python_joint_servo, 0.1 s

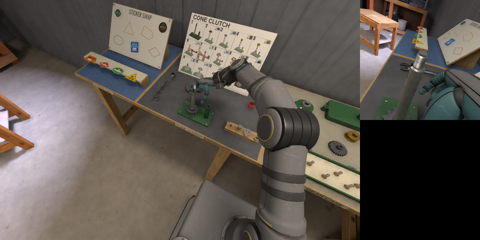R joints -24 47 7 67 45 60 -56, 457 372 921, -41 15 -90, 31 95 1, 42, tips 13 2 105, 12 76 105, 5 37 62. Torso joints 499. Base. Camera 1 195 1459, 48 28 -83, 50 -87 0
arm.servo_j([-0.417, 0.814, 0.114, 1.169, 0.783, 1.056, -0.978])
arm.gripper.move(0.042)
arm.move_thumb(0.013, 0.002, 0.105)
arm.move_index(0.012, 0.076, 0.105)
arm.move_middle(0.005, 0.037, 0.062)
torso.move(0.499)
base.move(0.000, 0.000, 0.000)

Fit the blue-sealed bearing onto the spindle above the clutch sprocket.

arm.servo_j([-0.324, 0.660, 0.105, 1.346, 0.809, 1.057, -1.016])
arm.gripper.move(0.043)
arm.move_thumb(0.013, 0.001, 0.105)
arm.move_index(0.012, 0.077, 0.105)
arm.move_middle(0.005, 0.037, 0.063)
